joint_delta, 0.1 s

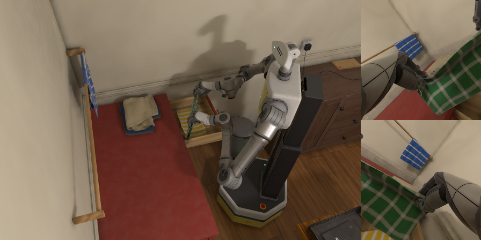R joints 22 42 -58 136 -25 -74 69, 538 -115 991, 56 11 -82, 81 16 57, 0, tips 18 44 133, 22 60 135, 6 58 135, -11 53 132. L joints 23 43 -63 138 -29 -82 74, 519 130 989, 57 -5 -82, -82 8 -57, 0, tips 18 -44 134, 26 -56 136, 4 -55 135, -11 -51 131. Torso joints 765. Base. Camera 299 1318 2328, 16 -66 -74, -97 -24 0

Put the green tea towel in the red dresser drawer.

R516539518474551569509500t504533483i499478489m500489494r500500500 L514463497480502467495500t505463480i492525488m502511494r500500500 B500500500
